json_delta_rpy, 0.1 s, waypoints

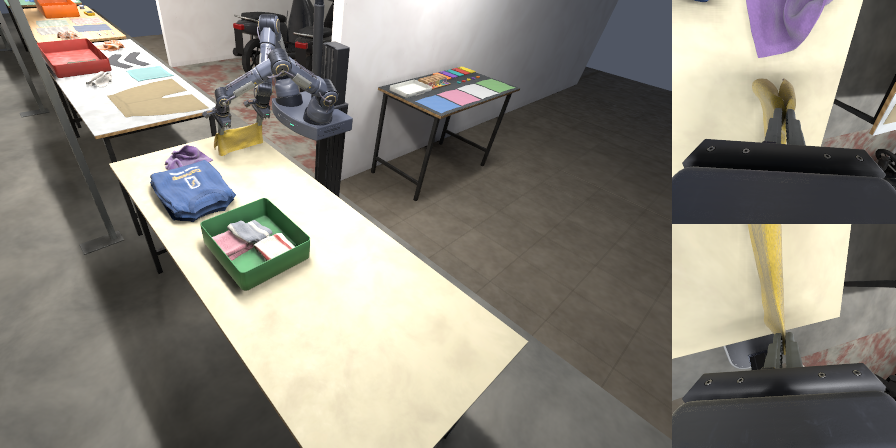R 346 -10 144, 0 -35 -94, 0 -94 35, 5. L 568 -11 144, 0 -35 -94, 0 -94 35, 6. Base. Camera 1264 1683 1045, -52 -56 -64, -77 63 8

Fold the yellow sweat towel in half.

{"right": {"position": {"x": 0.8, "y": -4.4, "z": -0.2}, "rotation": {"roll": -3.4, "pitch": 0.1, "yaw": 0.0}}, "left": {"position": {"x": -0.7, "y": -3.2, "z": 0.7}, "rotation": {"roll": -3.4, "pitch": 0.1, "yaw": 0.0}, "grip": 0.05}, "base": {"forward": -0.1, "left": -0.6, "turn_left": 0.0}}
